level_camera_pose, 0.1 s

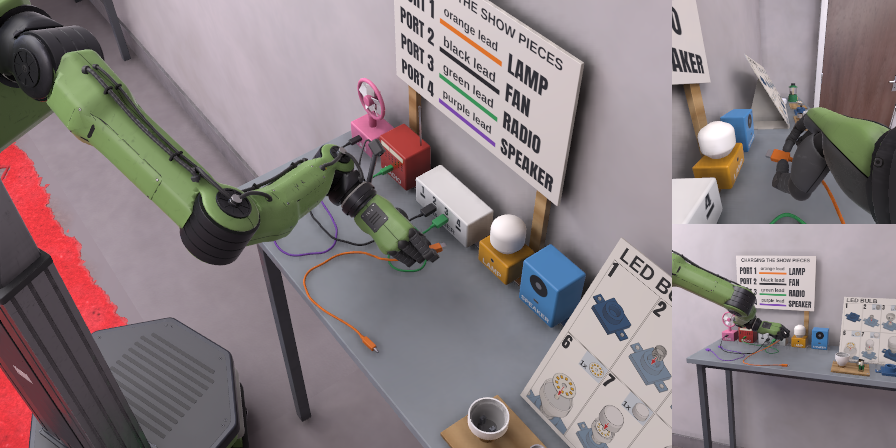R 73 1057 882, 66 75 -8, 24 -31 -92, 5, tips 18 32 107, 19 60 109, 7 44 63, -10 43 56. Base. Camera 1127, -6 74 67, 100 8 0
R518764470566575492524469408005t500500500i500500500m500500500r500500500 B500500500

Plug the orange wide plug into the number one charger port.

R515766478563578499531473409000t501507497i501491496m500500501
